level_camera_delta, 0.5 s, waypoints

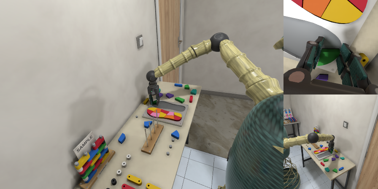R 23 688 962, 2 100 0, -93 1 36, 42. Base. Camera 730, -7 53 84, 99 12 0

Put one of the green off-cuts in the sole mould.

R500502501500500500515 B500500500
